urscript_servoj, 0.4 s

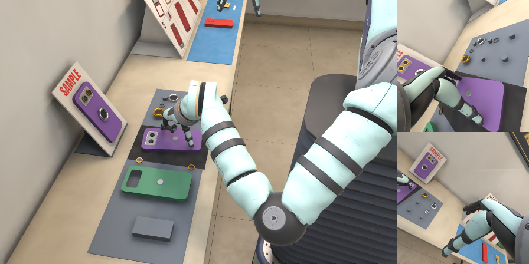R joints 122 52 -82 127 -132 102 -109, 407 -34 271, 0 0 -100, 100 0 0, 81, tips 13 -10 103, 18 89 104, 3 89 105. L joints 29 47 -24 117 64 -88 54, 488 213 25, 0 -1 -100, -95 31 0, 61, tips 12 11 103, 13 -89 104, 5 -37 62. Torso joints 230. Camera 209 797 660, 25 -67 -70, -94 -35 0
servoj([2.1297, 0.9077, -1.4328, 2.2166, -2.2992, 1.7820, -1.8955]) # right
rq_move(0) # right
set_thumb([0.013, -0.010, 0.103]) # right
set_index([0.018, 0.089, 0.104]) # right
set_middle([0.003, 0.089, 0.105]) # right
servoj([0.4990, 0.8210, -0.4168, 2.0377, 1.1113, -1.5425, 0.9354]) # left
rq_move(62) # left
set_thumb([0.012, 0.011, 0.103]) # left
set_index([0.013, -0.089, 0.104]) # left
set_middle([0.005, -0.037, 0.062]) # left
set_torso([0.230])

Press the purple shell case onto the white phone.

servoj([2.1290, 0.9069, -1.4334, 2.2153, -2.2999, 1.7812, -1.8958]) # right
servoj([0.4861, 0.7778, -0.4384, 2.0453, 1.0112, -1.6158, 1.1014]) # left
rq_move(63) # left
set_thumb([0.012, 0.011, 0.104]) # left
set_middle([0.005, -0.036, 0.062]) # left
